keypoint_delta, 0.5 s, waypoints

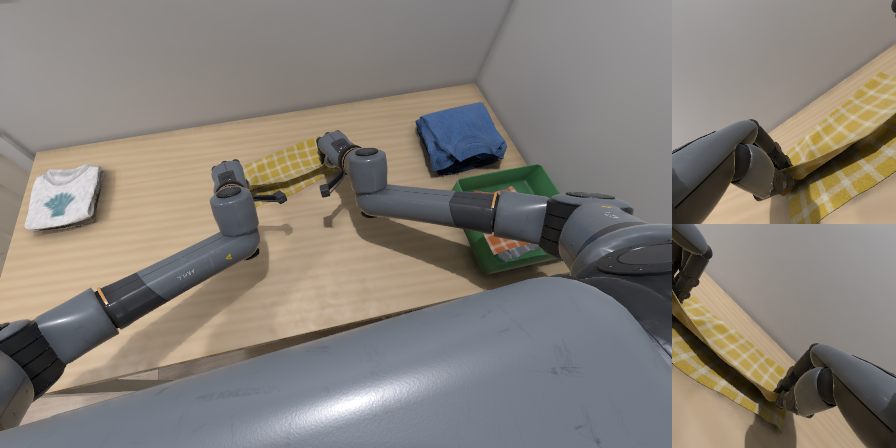R -24 630 506, -13 94 30, -44 -33 84, 0, tips 15 44 123, 24 51 125, 6 51 126, -13 47 121. L -236 632 430, -14 95 29, 38 32 -87, 0, tips 14 -39 124, 24 -50 125, 6 -50 125, -13 -47 121. Base. Camera 667, 0 89 46, 100 0 0

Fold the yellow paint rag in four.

R509518488496500498492496506t506528487i498483493m500489494r500500500 L507513488499498503499498503t506471487i499517492m500510495r499500500 B500500501
